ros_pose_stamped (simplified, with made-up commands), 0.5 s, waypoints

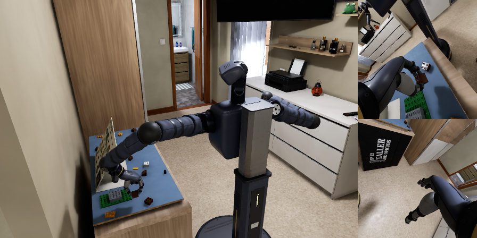R 387 -334 934, 0 0 -100, 86 50 0, 96, tips 15 -12 123, 21 106 124, 4 106 125, -13 107 122, -28 104 102. L 56 578 852, 1 0 -100, -2 100 0, 25, tips 15 -25 124, 23 -65 125, 6 -65 125, -10 -40 59, -21 -39 54. Base. Camera -965 680 1681, 86 -30 -40, -35 -94 -5
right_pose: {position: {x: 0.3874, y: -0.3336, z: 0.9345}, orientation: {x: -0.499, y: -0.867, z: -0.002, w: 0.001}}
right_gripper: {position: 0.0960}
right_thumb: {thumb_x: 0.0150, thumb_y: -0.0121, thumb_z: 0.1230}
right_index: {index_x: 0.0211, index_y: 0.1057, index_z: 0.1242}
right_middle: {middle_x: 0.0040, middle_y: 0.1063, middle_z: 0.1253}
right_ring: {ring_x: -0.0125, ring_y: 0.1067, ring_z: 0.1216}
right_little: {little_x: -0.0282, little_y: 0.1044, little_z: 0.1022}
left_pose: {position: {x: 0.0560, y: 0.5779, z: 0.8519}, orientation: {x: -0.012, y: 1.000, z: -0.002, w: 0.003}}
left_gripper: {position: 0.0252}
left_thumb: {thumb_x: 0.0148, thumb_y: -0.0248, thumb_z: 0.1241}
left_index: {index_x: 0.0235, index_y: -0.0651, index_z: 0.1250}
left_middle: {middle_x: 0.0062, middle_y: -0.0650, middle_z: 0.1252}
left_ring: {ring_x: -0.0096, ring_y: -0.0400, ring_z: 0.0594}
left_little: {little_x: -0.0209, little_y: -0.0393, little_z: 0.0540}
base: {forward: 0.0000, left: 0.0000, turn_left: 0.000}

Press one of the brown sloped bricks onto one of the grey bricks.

right_pose: {position: {x: 0.3877, y: -0.3334, z: 0.9344}, orientation: {x: -0.504, y: -0.864, z: 0.002, w: 0.000}}
right_thumb: {thumb_x: 0.0149, thumb_y: -0.0120, thumb_z: 0.1231}
right_index: {index_x: 0.0211, index_y: 0.1056, index_z: 0.1242}
right_ring: {ring_x: -0.0126, ring_y: 0.1067, ring_z: 0.1216}
left_pose: {position: {x: 0.1093, y: 0.6714, z: 0.8421}, orientation: {x: -0.010, y: 1.000, z: -0.004, w: 0.000}}
left_gripper: {position: 0.0109}
left_thumb: {thumb_x: 0.0190, thumb_y: -0.0637, thumb_z: 0.1078}
left_index: {index_x: 0.0209, index_y: -0.0457, index_z: 0.1180}
left_middle: {middle_x: 0.0052, middle_y: -0.0454, middle_z: 0.1163}
left_ring: {ring_x: -0.0105, ring_y: -0.0417, ring_z: 0.0567}
left_little: {little_x: -0.0209, little_y: -0.0403, little_z: 0.0525}
